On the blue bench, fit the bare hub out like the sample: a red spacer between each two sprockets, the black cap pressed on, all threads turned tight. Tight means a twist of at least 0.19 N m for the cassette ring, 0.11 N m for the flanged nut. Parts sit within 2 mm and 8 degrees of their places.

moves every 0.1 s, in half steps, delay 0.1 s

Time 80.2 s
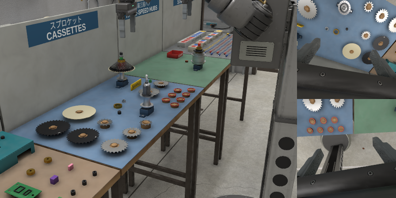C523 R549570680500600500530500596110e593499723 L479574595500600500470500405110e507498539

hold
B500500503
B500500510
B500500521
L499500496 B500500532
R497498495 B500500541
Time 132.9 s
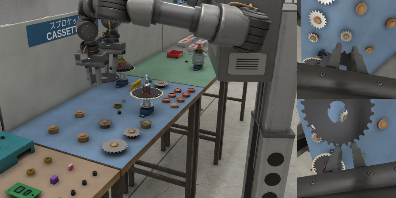C523 R461611576495599485405500532022e493519636 L450611544505599514405500532022e478530482

hold
B499500496
B497500485
R500496490 B495500468
R501496494 L508496517 B492500452
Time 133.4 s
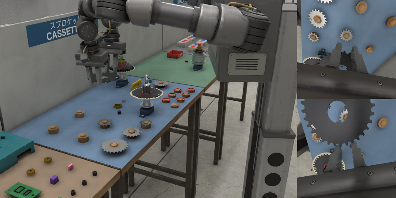C523 R462611578495599486406500533022e495519637 L450611545505599515406500533022e477530484

L509496521 B490501440
R501496496 B488501432
B488501430
B488501432
R495494487497500503500 B489501437
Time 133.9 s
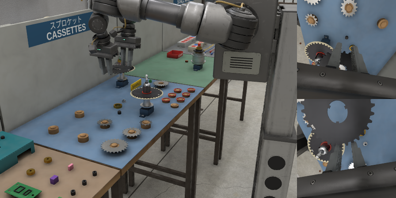C523 R478611606492599487415500553022e523519656 L459611577508599513415500553022e472530510

R495496487 B490500447
R493496487 B492500460
B496500476
L505500505
R486498485 L503500503
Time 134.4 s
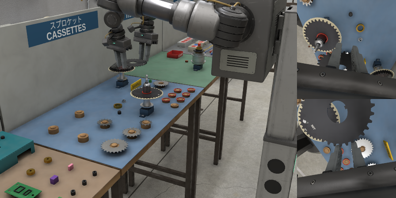C523 R495611624490599488426500568022e548519666 L472610599510599511426500567022e472530531

hold
hold
hold
hold
hold
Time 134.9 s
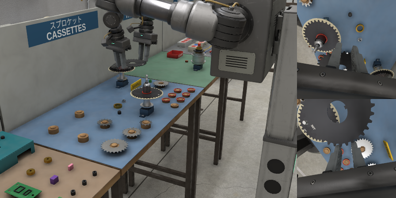C523 R494611624490599489426500568022e547519666 L471611598511599511426500567022e472530531

hold
hold
hold
hold
hold
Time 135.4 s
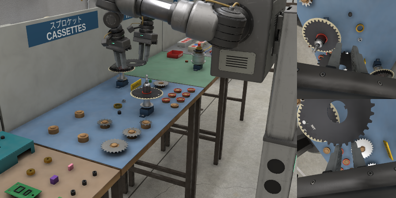C523 R494611624490599489426500568022e547519666 L471611598511599511426500567022e472530531

hold
hold
hold
hold
hold
hold
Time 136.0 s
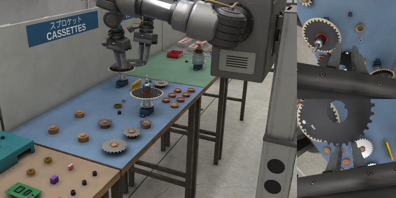C523 R494611624490599489426500568022e547519666 L471611599511599511426500567022e472530531

R519498467 L533500484e492490475
R542502442497498503500 L559504460e483488450
R563506423 L579510440503500497500e478496437
R564512420 L580514437
R547526436497498503500 L563528453503500497500
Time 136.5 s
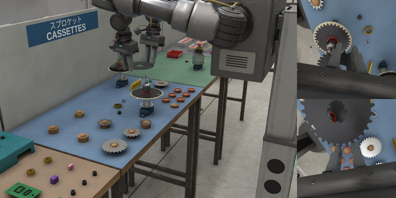C523 R504613615490599489426500567022e547518666 L481612589510599511426500567022e469528524

R524540460 L540540477
R505550478 L522550497
R497552488 L511554506
R494548491 L510552508
R495544489e490532500 L510546506
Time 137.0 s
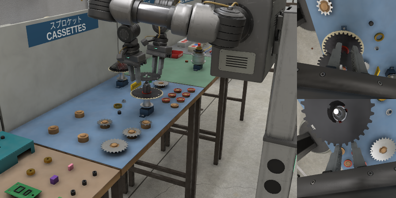C523 R509624609490599488426500567022e543526664 L487623583511599511426500567022e466535518

R495536489 L510536506
R494526491 L510526508
R494514491 L508516508
R492508492 L508510510
R494504491 L508506508
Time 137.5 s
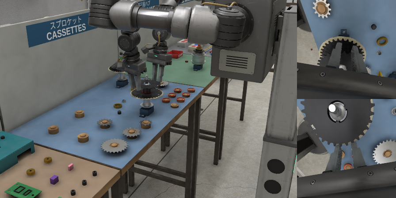C523 R509631609490599488426500567022e541532664 L487631583511599511426500567022e466542519

R494504491 L510506508
hold
hold
hold
R494508491 L508510508
R494522491 L508522508
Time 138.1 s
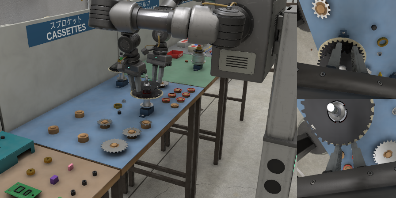C523 R509632609490599488426500567022e541533664 L487632583510599511426500567022e466543519

R494530491 L508532508
R494528491 L508530508
R494520491 L508522508
R494510491 L508512508
R499502496 L505504503
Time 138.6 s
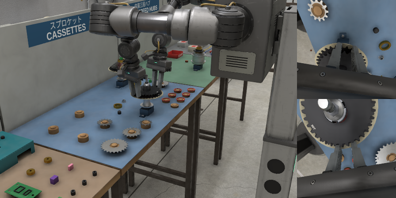C523 R509639609490599488426500567022e540538663 L487638583511599511426500567022e466547520

R504498501 L502500498e498496492
R507496505 L496496493
R510492510 L492492490
R510482510 L490482490
R511476514 L489472486
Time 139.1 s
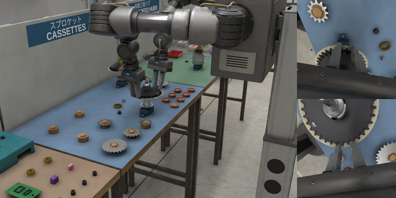C523 R511639609489599487426500567022e542539666 L486638582512599513426500567022e465547518

R519496531503500497500 L478462466498496500500
R528526551507500494531e517506523 L465456442497492503538
R535558564510500492500e513526520 L453450424493486506500
R537574568514500489500 L446446414490480508500
R534580562515500486500 L443444408486478509500e502442436
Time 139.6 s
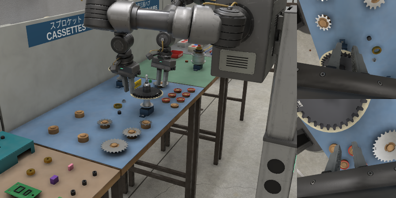C523 R516642619492599491426500567032e545539670 L479629572509599511423500563022e463540507

R527572549514500489500e499554504 L445446410486478509500e510426444
R517556531508500492500e503558505 L451450417485478507500e512434452
R510540516 L458456429487482507500e509456457
R503522505 L470466447493488504500e507476466
R500508500 L480478465e506484472
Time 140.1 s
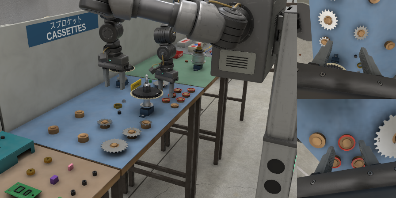C523 R522658629500600500425500567053e546551672 L466616551501600501412500548060e465525493

L490490482
hold
hold
hold
hold
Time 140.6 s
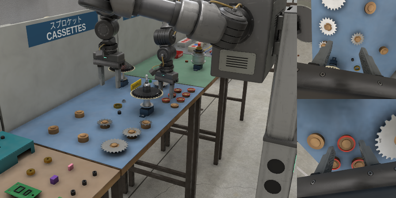C523 R522659629500600500426500567053e546552672 L464613546500600500411500546060e466523489

hold
R500510498
R500520498
R502522500
R500512502
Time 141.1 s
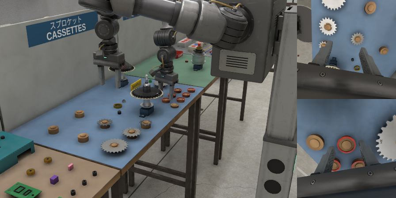C523 R521660629500600500426500567053e546554672 L464613546500600500411500546060e466523489

R500504502
R500502500 L500498500
hold
R500500500500500500460
R500498500500500500460
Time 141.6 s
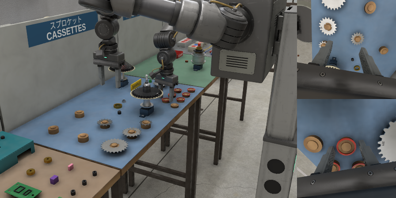C523 R522662629500600500426500567053e546555671 L464613546500600500411500546060e466523489

R500500500500500500460
hold
R502500500500500500460
hold
R500480498
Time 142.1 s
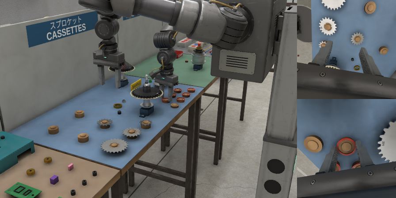C523 R522662629500600500425500567040e546555671 L463613546500600500411500546060e466523489

R497444495
R489410486
R479392472e487418480
R472392457e481414467
R464394447
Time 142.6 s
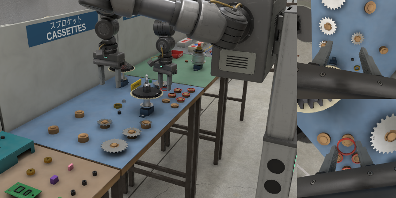C523 R519644626500600500426500567040e545544671 L464613546500600500411500546060e466523489

R458402438
R452404433
R452414431
R449420425
R446432424e470456419
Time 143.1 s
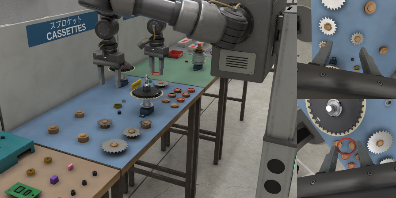C523 R508621610500600500426500567040e539527658 L463613546500600500411500546060e466523489

R449454425e473466422
R459482443e476488436
R477510468
R491520488
hold
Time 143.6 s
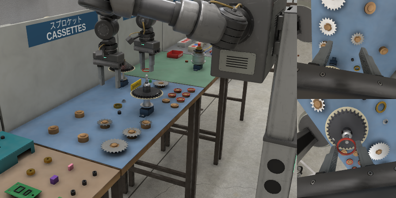C523 R498614596501600500426500567040e533521642 L463613546500600500411500546060e466523489

R500504502
hold
hold
R500524500
R500548502
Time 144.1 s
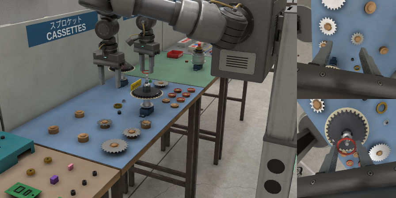C523 R498616596500600500426500567040e532522641 L464613546500600500411500546060e466523489

R500562502
R500556500
R500542500
R502528500
R502514500
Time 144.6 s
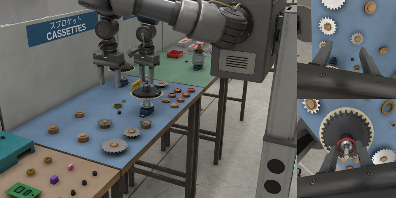C523 R498628596500600500426500567040e530531641 L463613546500600500411500546060e466523489

R502510500
R500506500
R500506500
hold
R500502500
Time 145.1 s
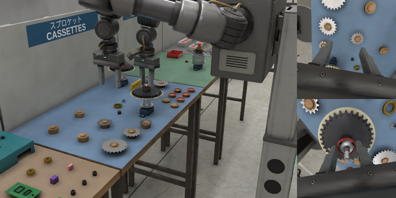C523 R498631596500600500426500567040e529534641 L463613546500600500411500546060e466523489

hold
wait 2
R500512500
R500526500
R500534500
R500532500
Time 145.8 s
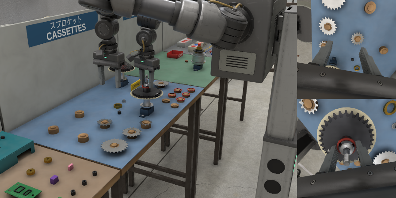C523 R498633596500600500425500567040e529536641 L464613546500600500411500546060e466523489

R500522500
R500512500500500500514
hold
hold
hold
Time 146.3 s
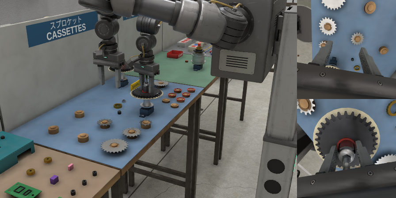C523 R498638596500600500426500567041e528539640 L464613546500600500411500546060e466523489

R500500500
hold
R502498500 L501500504
R500484500 L504498526
R500466502e504468499 L508494554
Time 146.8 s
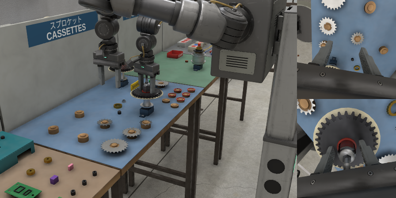C523 R498638596500600500426500567054e528539640 L463613547500600500411500546060e466523489

R499438504 L513492585502502500500
R500416508500498502500 L515490607505502497462
R498398519497494503500 L517490615509502496500
R497392531493490506468 L515488615511502495500
R492398555491488506500 L515490615511504494500e516502584
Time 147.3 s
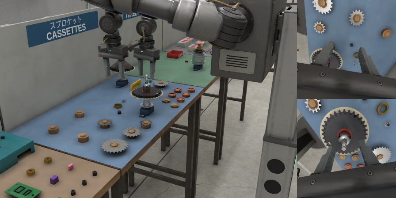C523 R497619598499600498424500565054e531527643 L466611570502600504412500547048e466523507

R488414574491486506500 L515490615511504494500
R484438596491486506500e556460570 L516488617511502495500
R481462609491486506500e557476572 L517490615509502496500
R482490614491488506500 L515490605509502496500
R482506614491488506500 L511492588
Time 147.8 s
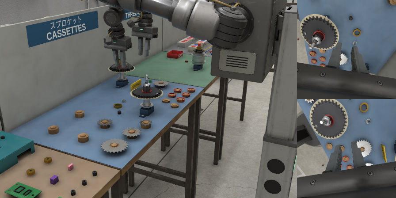C523 R494602619494599490417500555022e545515660 L470609598508599512413501549022e472525528

R484520604493490504500 L508494564504500499500
R486522585495492503500 L505496542502500500500
R489520562 L502498520
R493516541
R496508519
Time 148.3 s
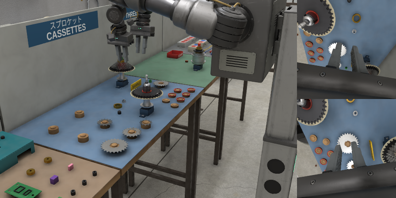C523 R491606641492598484413501550022e552520672 L472608611509599514413501550022e478526541

hold
hold
hold
B500500499
B500500489
B500500472
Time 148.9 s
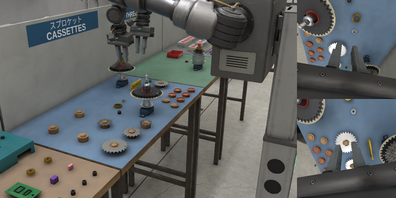C523 R490608643492598485413500550022e553521673 L472608611509599515413500550022e478526541

R503500503 L503498503 B500500454
B500500445
R508500507 B500500445
L502500502 B500500453
B500500468
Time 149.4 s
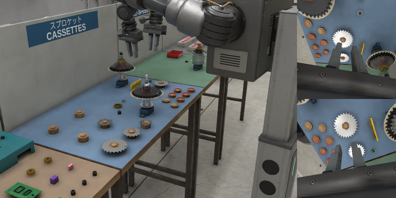C523 R508608661489598486422500563022e574521679 L485607632511599513422500563022e479526561

R494498491
R492500492 L492500493
L495500495
hold
R503500503
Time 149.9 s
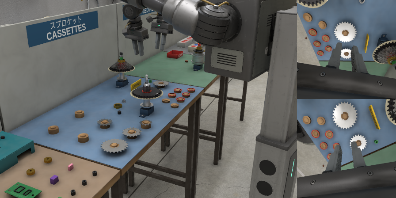C523 R514608664489599487426500567022e582521680 L489608637512599512426500567022e480526568

hold
hold
hold
R500504498 L498504498
R501526496500502500500 L497526503500502500500
